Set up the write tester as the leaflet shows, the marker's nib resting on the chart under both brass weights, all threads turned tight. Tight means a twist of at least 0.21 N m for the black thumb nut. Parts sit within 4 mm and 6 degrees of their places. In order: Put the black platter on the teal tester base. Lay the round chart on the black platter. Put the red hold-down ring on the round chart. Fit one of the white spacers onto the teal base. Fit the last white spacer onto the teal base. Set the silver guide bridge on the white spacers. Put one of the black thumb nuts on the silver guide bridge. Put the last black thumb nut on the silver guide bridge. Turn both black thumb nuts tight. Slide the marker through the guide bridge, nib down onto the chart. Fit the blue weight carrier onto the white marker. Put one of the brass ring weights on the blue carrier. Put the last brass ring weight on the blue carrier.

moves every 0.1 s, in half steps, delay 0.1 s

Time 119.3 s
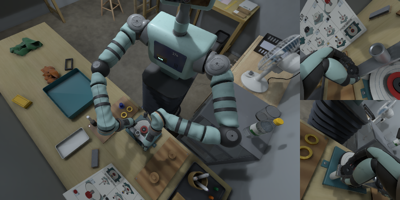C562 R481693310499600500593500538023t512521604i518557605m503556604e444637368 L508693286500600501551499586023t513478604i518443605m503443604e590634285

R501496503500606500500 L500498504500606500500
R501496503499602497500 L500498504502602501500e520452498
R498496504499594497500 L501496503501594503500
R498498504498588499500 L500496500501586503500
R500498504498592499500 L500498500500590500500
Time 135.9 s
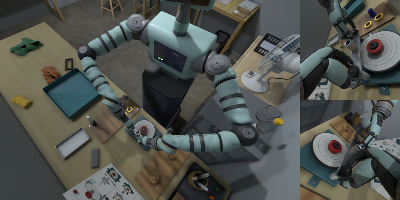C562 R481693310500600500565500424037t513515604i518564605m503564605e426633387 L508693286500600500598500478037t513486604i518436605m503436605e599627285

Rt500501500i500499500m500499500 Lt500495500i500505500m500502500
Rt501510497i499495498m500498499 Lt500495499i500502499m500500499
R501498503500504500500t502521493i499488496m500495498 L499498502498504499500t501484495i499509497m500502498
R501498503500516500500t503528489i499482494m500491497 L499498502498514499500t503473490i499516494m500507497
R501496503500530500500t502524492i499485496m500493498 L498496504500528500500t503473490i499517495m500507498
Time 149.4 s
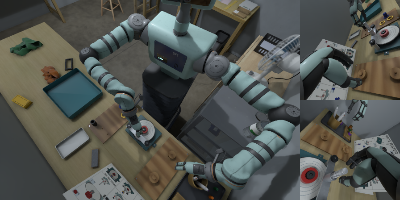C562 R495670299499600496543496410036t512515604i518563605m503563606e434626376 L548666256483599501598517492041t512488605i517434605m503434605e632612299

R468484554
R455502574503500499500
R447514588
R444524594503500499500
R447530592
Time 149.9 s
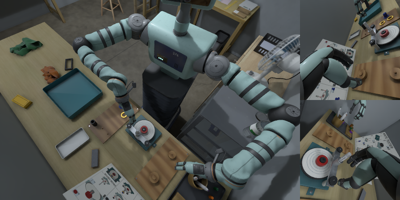C562 R484669317500600496543497410044t512511604i518567605m503568606e423624390 L548666257483599501598517492041t512488605i517434605m503434605e632612299

R448536591504500500500
R447542588
R450548585504500500500
R452554580
R460562568
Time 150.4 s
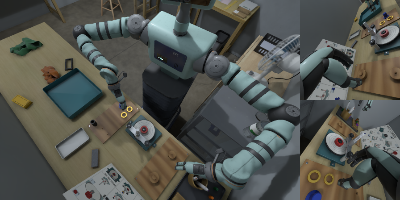C562 R470681340500600498543498410044t512511604i518567605m503568606e415626417 L548666257483599501598517492041t512488605i517434605m503434605e632612299

R470562555503500499500
R481550533
R492532514502500501500
R498516504
hold
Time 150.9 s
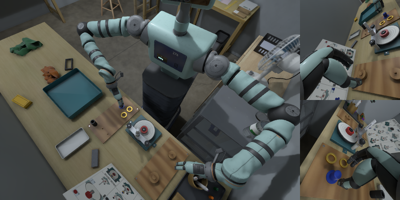C562 R464694350500600500543500410044t512511604i518567605m503568606e415630430 L548666257483599501598517492041t512488605i517434605m503434605e632612299

R501498503
hold
Rt501504500i500497500m500497500
R501504503t501509500i500492500m500491500
R501516503t500512500i500488500m500487500
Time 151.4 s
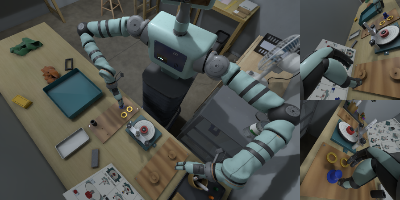C562 R464695350500600500543500410041t512513604i518566605m503567606e415631430 L548666257483599501598517492041t512488605i517434605m503434605e632612299

R501530503t500511500i500488500m500487500
R501540503t500501500i500499500m500499499
R501534503t501505499i500496499m500498499
R501522503t500502500i500496500m500497500
R501510503500502500500t500503500
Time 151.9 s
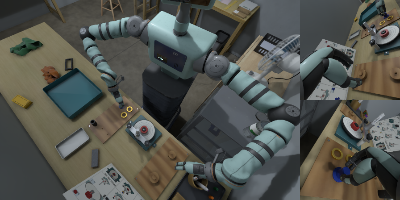C562 R464704350500600500543500410020t513523604i518556605m503556605e416637430 L548666257483599501598517492041t512488605i517434605m503434605e632612299

Rt500501500i499500500m500500499
Rt501508498i499498499m500500499
Rt501513496i499496498m500498498
R499496502t501513496i500494497
R499494502t501512496i500492497m500494498
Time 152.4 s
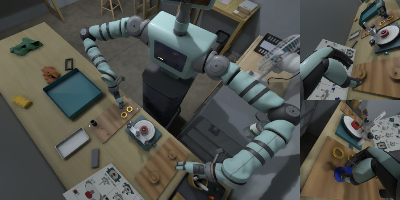C562 R464705350500600500542500409017t513525604i517554605m503556605e416638430 L548666257483599501598517492041t512488605i517434605m503434605e632612299

R503484499t500511497
R506472496e495480487
R513454480e495476472
R524438465500498500500
R532428451
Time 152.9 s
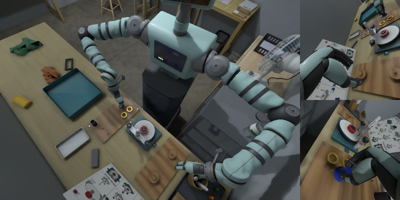C562 R466697347500600500542500409017t513525604i518553604m503555605e415634427 L548666257483599501598517492041t512488605i517434605m503434605e632612299

R539426441
R539426434
R541428435
R542430433
R542432433
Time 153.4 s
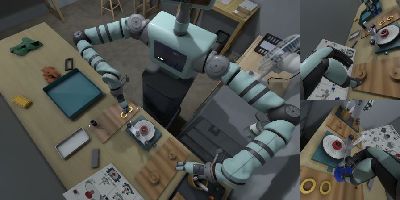C562 R477678330500600501543501410017t513525604i518553604m503555605e417628408 L548666256483599501598517492041t512488605i517434605m503434605e632612299

R545436432
R545440430
R547446427
R545452426
R540470437
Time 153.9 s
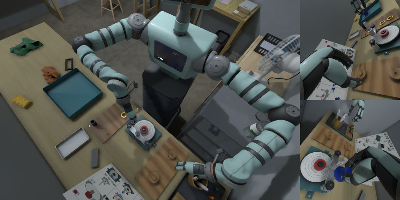C562 R489662309500600501543501410017t513525604i518553604m503555605e426619385 L548666256483599501598517492041t512488605i517434605m503434605e632612299

R532492451
R517508470
R507516490
R500512500
hold
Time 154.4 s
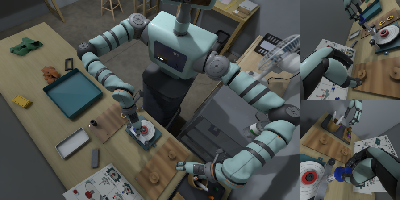C562 R495663299500600501543501410017t513525604i518553604m503555605e434619374 L548666256483599501598517492041t512488605i517434605m503434605e632612299

hold
R501498503
hold
R502504505499500502500
R502510505498500504500
R501516503
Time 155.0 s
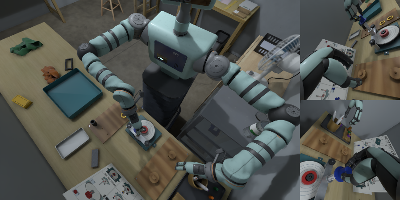C562 R496664299500600500543500410017t513525604i518553604m503555605e434620374 L548666256483599501598517492041t512488605i517434605m503434605e632612299

R499522502
R497520501
R499514502t499512496i499493498m501495498
R501506503
R500500504
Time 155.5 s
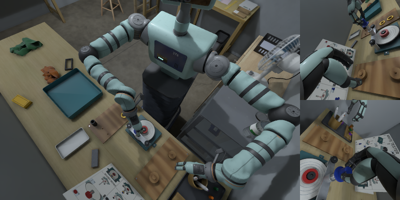C562 R495669299499600500543500410017t513525604i518553604m503555605e435623374 L548666256483599501598517492041t512488605i517434605m503434605e632612299

hold
hold
R499498502500502500500t500509498i500495499m500496499
Rt500503500i500498500m500498500
Rt500499500i500501500m500501500
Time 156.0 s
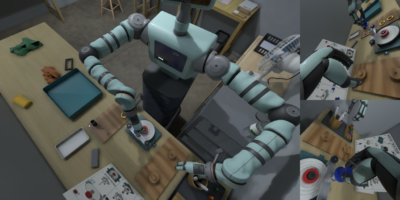C562 R495669299499600500542500409017t512525604i517553605m503555605e435623374 L548666257483599501598517492041t512488605i517434605m503434605e632612299

Rt500499500m500501500
R498496504500498500500t500499500i500502500m500502500
R498492504t500498500i500503500m500503500
R501484503t500494500i500506500m500506500
R500474504t501488500i500512500m500511500
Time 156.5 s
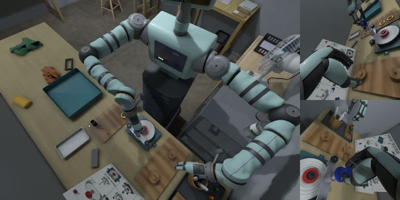C562 R495669299499600500543501410022t512522604i517556605m503558605e435623374 L548666256483599501598517492041t512488605i517434605m503434605e632612299

R495464511t501484500i500516500m500515500
R488460519t501485500i500515500m500514500
R473470538
R459486559
R447504571
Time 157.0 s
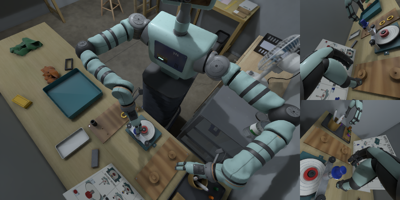C562 R493661303498600500543500410057t513505604i517574605m503575605e431618378 L548666256483599502598517492041t512488605i517434605m503434605e632612299

R442520578
R445536576501500498500
R449550574
R454562565
R460572557
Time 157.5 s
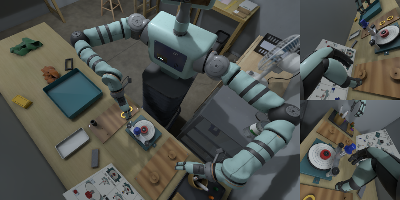C562 R478669322499600499543500410061t513503604i517576605m503576605e419622399 L548666257483599501598517492041t512488605i517434605m503434605e632612299

R468582545
R476586535
R483584523501500498500
R491576516
R496554509
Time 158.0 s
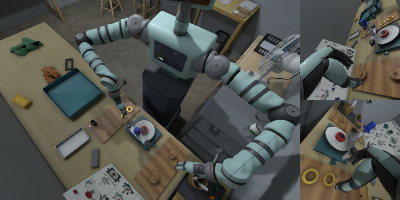C562 R470691333500600500543500410061t513503604i517576605m503576605e417634413 L548666257483599501598517492041t512488605i517434605m503434605e632612299

R500530504
R501512503
hold
hold
hold
R499506502t500502500i500498500m500499500
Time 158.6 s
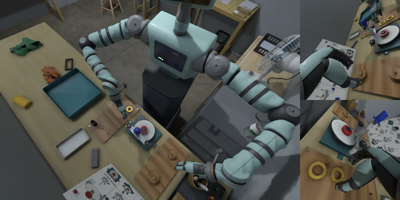C562 R470700334500600500543500410061t513503604i517576605m503576605e418640414 L548666257483599501598517492041t512488605i517434605m503434605e632612299

R499518502t500506501i500495501m500498500
R501532503t500504500i500496500
R501542503t500503500i500498500
R501536503t500507500i500496500m500498500
R498524504t500501500i500499500m500499500
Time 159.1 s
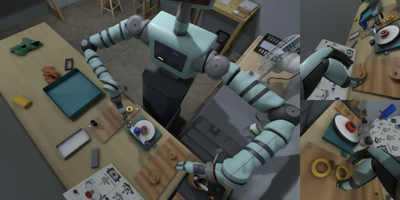C562 R470707334500600500543500410053t513507605i517571605m503575605e419644414 L548666257483599501598517492041t512488605i517434605m503434605e632612299

Rt500499500i500501500m500497500
R499502502
Rt500496500
Rm501498500
R498502504t500502500i500497500m501497500
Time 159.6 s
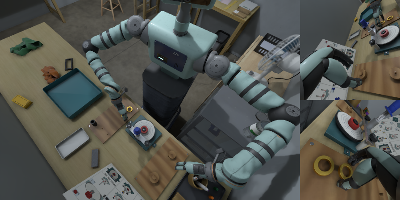C562 R470710334500600500543500410051t513508605i517572605m503572605e420646414 L548666256483599501598517492041t512488605i517434605m503434605e632612299

R498502504500502500500t500508500i500491500m500492500
Rt500511500i500488500m500488500
Rt500502500i500499500m499500500
Rt500507499i500498500m500501500
Rt501511498i500495499m500499499
Rt501513498i500494499
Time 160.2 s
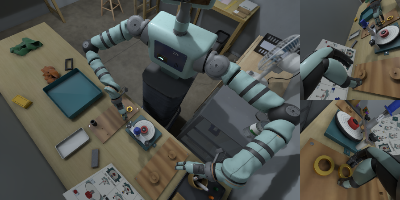C562 R470710334500600500542500409041t513512605i517564605m503567605e420646414 L548666257483599501598517492041t512488605i517434605m503434605e631612299

Ri500493499
Rt500509499i500492499m500497500
R498500504
hold
R498496504t500510499m500497500
R498494504
R501490503t500508499i499494499
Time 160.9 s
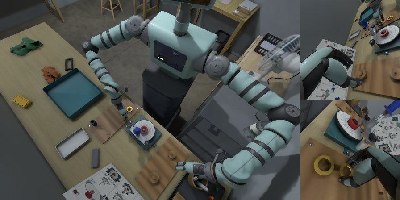C562 R469710334500600500542500409034t513517604i518563605m503564605e420646414 L548666256483599501598517492041t512488605i517434605m503434605e632612299

R501486503t501506499m500498500
R501484503
R501486503
R499490502i500495499
hold
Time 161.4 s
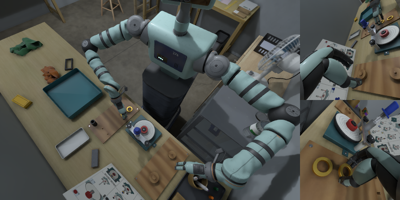C562 R470708334500600500542500409034t513516605i517563605m503564605e419645414 L548666257483599501598517492041t512488605i517434605m503434605e632612299

hold
hold
R501484503
R502468501
R503444497
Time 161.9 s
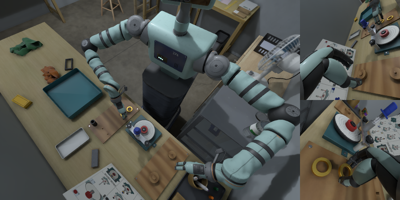C562 R469706334500600500542500409034t513516605i518563605m503564605e419644414 L548666257483599501598517492041t512488605i517434605m503434605e632612299

R508422491499498502500
R516410483
R523404473499500502500t500508499m501498499
R529404463t500509498i500494499
R535410454499500502500t500510498
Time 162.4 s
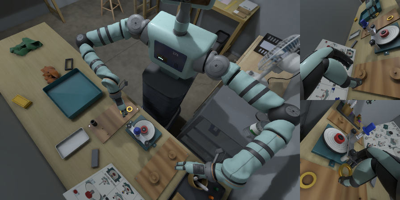C562 R473686330499600499543500410034t513516605i518563605m503563605e417632408 L548666257483599501598517492041t512488605i517434605m503434605e632612299

R542420444t500511498i500493499m500497499
R547428437497500501500
R552440431
R555450428499500502500t501510498
R552468431
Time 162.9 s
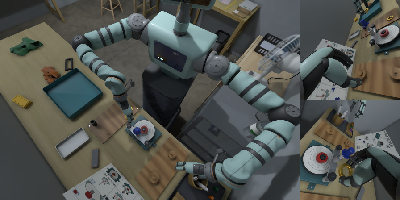C562 R484665313497600499543500410034t512517604i518563605m504564605e424621388 L548666256483599501598517492041t512488605i517434605m503434605e632612299

R546486439497500501500
R531502459
R515512480497500501500
R504510495t501508498i499494499m500498499
Rt501506499i499495499
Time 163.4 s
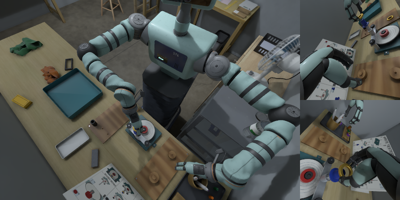C562 R495663299496600499543501410034t513517604i518563605m504564605e435620374 L548666256483599502598517492041t512488605i517434605m503434605e632612299

hold
Rm500498500
R501498503t500507499i500495500
R500504504499500497500
R498510504502500494500
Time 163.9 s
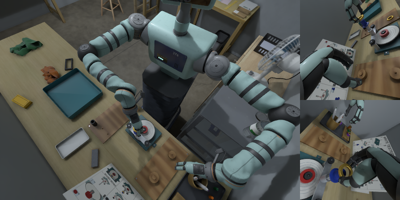C562 R495664299496600498543500410034t513516604i517563605m503564605e435620374 L548666256483599501598517492041t512488605i517434605m503434605e632612299

R497514503
R498520504
R501528503
R503532503
R501526503
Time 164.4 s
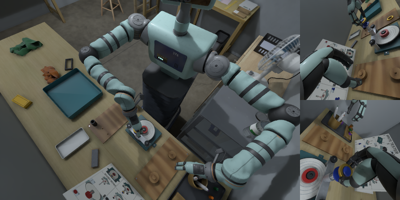C562 R495670299498600499543500410034t513516604i518563606m503564605e435624374 L548666256483599501598517492041t512488605i517434605m503434605e632612299

R498516504
hold
hold
R501498503
hold
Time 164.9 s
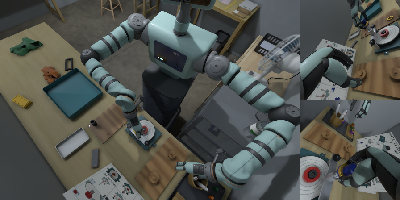C562 R495674299498600499543500410034t513516604i518563606m503564605e435627374 L548666257483599501598517492041t512488605i517434605m503434605e632612299

hold
hold
R498498504500502500500t500504500i500498500m500499500
Rt500499500i500499500m500499500
Ri500501500m500501500
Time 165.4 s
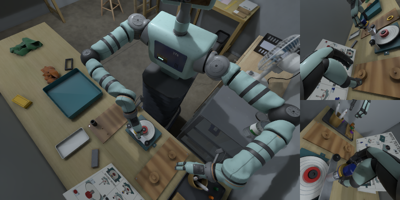C562 R495674299498600499542500409035t513516604i518563606m503564605e435627374 L548666256483599501598517492041t512488605i517434605m503434605e632612299

R501496503t500498500i500502500m500502500
R501496503500498500500t500498500i500503500m500503500
R499492502t500497500i500503500m500503500
R498482504t500492500i500509500m500508500
R499470506t500490500i500511499m500510500
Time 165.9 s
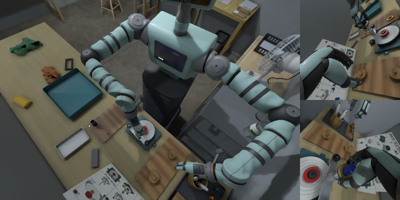C562 R495673299498600500543500410041t513513604i518566606m503567605e435627374 L548666256483599501598517492041t512488605i517434605m503434605e632612299

R497452512t500491500m500508500
R493440521i500504500
R485452539501498498500i500501500
R477476558501496498500
R472504575
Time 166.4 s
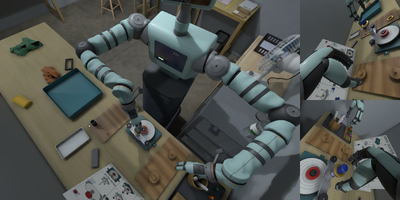C562 R493662305499600499544500410061t513503604i518576605m503576605e431620377 L548666256483599502598517492041t512488605i517434605m503434605e632612299

R467528586500496500500
R467544586
R471554583503496499500
R472564579503496499500
R472568575503496499500
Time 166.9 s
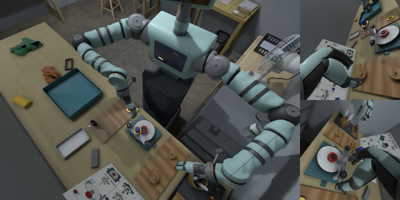C562 R485673327499600499547500412061t513502604i518576605m503576605e420624396 L548666257483599501598517492041t512488605i517434605m503434605e632612299

R474574569503496499500
R477578562500496500500
R482576551500496500500
R488570538
R492552523502498501500
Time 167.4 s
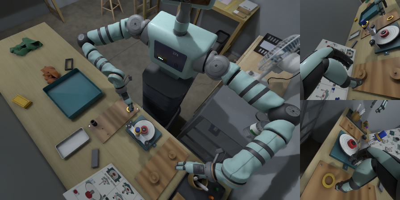C562 R479694343500600500550500413061t513502604i518576605m503576605e417636415 L548666257483599501598517492041t512488605i517434605m503434605e632612299

R497532512
R498514504
R499502502
hold
hold
R499506502t500504500i500497500m500497500
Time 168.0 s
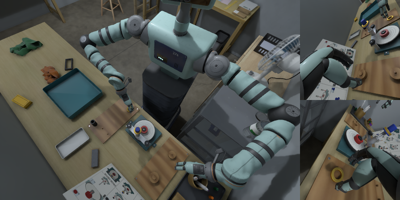C562 R478700345500600500550500414061t513502604i518576605m503576605e417641418 L548666256483599501598517492041t512488605i517434605m503434605e632612299

R499518502498500499500t500509500i500491500m500491500
R501532503t500513500i500487500m500488500
R501542503t500512500i500488500m500488500
R501538503t500502500i500499500m500499500
R499524502t500505500i500497500m500499500
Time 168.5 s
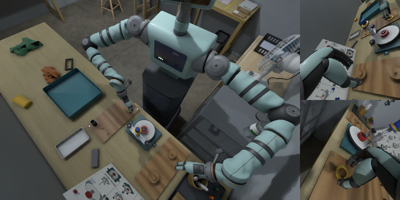C562 R478707345500600500550500414038t513514604i518564605m503565605e419646419 L548666257483599501598517492041t512488605i517434605m503434605e632612299

Rt500502500i500499500m500496500
R499502502500502500500i500497500m500498500
R499504502t501506499i500495499m500498499
R499504502498500499500t501511498i500493499m500498499
Rt501510498
